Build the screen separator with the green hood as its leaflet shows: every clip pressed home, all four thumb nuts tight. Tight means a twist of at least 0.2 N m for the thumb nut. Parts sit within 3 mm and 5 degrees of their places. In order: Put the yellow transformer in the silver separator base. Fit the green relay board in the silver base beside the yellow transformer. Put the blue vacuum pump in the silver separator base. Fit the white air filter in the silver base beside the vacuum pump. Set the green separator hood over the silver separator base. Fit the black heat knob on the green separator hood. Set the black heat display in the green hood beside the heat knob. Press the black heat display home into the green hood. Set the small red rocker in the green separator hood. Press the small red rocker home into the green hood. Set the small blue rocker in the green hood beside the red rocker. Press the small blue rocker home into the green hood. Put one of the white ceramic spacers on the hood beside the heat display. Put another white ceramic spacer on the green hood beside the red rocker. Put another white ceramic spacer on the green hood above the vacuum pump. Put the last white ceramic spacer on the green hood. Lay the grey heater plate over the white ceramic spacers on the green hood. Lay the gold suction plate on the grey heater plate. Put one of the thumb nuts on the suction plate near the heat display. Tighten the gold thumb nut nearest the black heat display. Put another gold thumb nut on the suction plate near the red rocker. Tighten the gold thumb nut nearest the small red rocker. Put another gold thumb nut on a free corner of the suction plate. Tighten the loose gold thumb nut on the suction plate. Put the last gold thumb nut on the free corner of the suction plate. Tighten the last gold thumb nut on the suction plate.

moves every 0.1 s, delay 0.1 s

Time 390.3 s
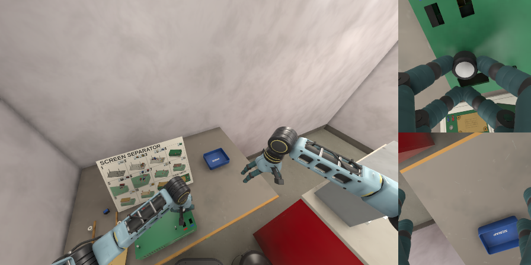C543 R565631322500600500400500500111t519434631i519566631m481566631r481434631e617578266 L483671306499600508401500488018t519518630i519483630m481493630r481504631e426620250 E500543

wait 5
L499499499
hold
hold
hold
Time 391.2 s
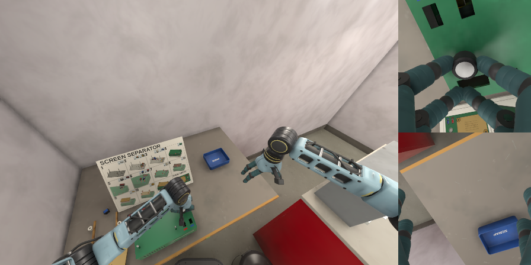C543 R565631322500600500400500500111t519434631i519566631m481566631r481434631e617578266 L482672306499600508401500488018t519518630i519483630m481493630r481504631e426620250 E500543

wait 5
L499500499
L500502499
L500503499
L500504499
L500503499
L500503499
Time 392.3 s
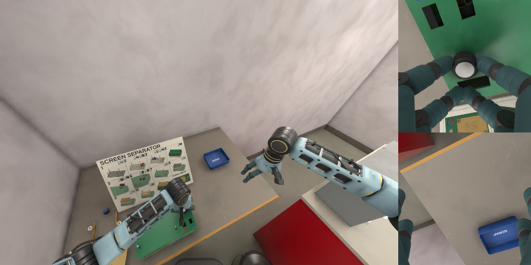C543 R565631322500600500400500500111t519434631i519566631m481566631r481434631e617578266 L483673306499600508401500488018t519518630i519483630m481493630r481504631e426620250 E500543

L500503499
L499503499
L499503499
L499503499
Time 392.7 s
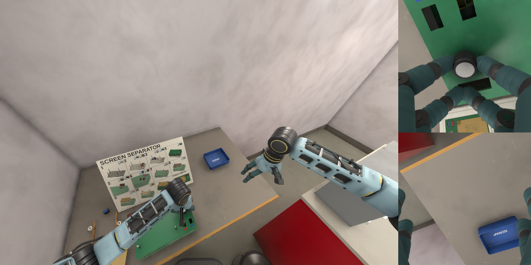C543 R565631322500600500400500500111t519434631i519566631m481566631r481434631e617578266 L483674306499600508401500488018t519518630i519483630m481493630r481504631e426620250 E500543

L499503499
L499503498
L500503499
L499503499
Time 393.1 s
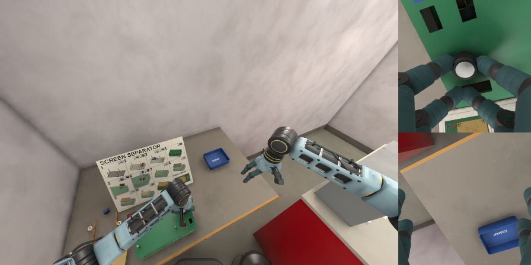C543 R565631322500600500400500500111t519434631i519566631m481566631r481434631e617578266 L483675306499600508401500488018t519518630i519483630m481493630r481504631e426620250 E500543

L500503499
L499504498
hold
L499504498
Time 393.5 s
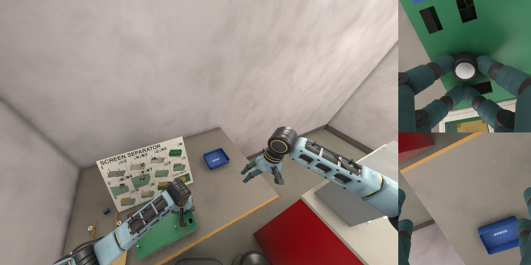C543 R565631322500600500400500500111t519434631i519566631m481566631r481434631e617578266 L483676306499600508401500488018t519518630i519483630m481493630r481504631e426620250 E500543

L499499499
hold
hold
hold
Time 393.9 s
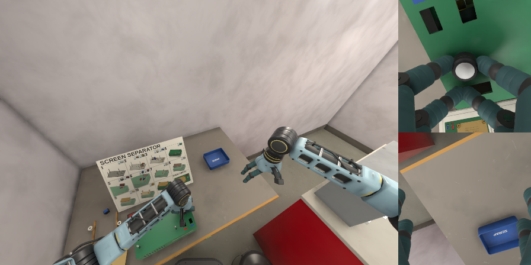C543 R565631322500600500400500500111t519434631i519566631m481566631r481434631e617578266 L483675306499600508401500488018t519517630i519483630m481493630r481504631e426620250 E500543

hold
hold
L499502499
L499503499
L499504500
